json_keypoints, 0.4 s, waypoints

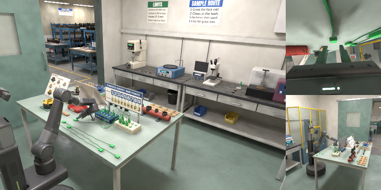R 513 224 45, -32 76 -57, -92 -39 0, 34. Base. Camera -378 -1280 948, 73 58 -36, 63 -77 4
{"arm": {"points": [551.6, 133.5, 113.9, 538.3, 234.7, 45.4, 488.6, 213.9, 45.5]}, "base": [0.0, 0.0, 0.000]}

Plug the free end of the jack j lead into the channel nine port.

{"arm": {"points": [536.7, 158.8, 85.0, 526.9, 260.4, 16.4, 476.5, 241.4, 16.5]}}
